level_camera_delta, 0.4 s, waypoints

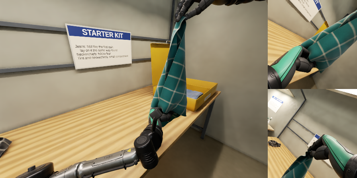R 156 -103 388, -67 71 23, -66 -71 25, 0, tips 14 44 124, 24 48 125, 4 50 127, -13 47 122, -28 49 110. L 156 253 370, 89 11 45, 44 6 -89, 0, tips 16 -44 122, 21 -57 125, 4 -57 124, -13 -53 122, -28 -54 109. Base. Head 10 12. Camera 1316, -1 35 94, 100 3 0

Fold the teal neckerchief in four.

R500500500t504521491i495489495m501491495r500500500l500500500 L471496503505504506501t501492496i499509497m500502499r500500500l500500500 B500500500
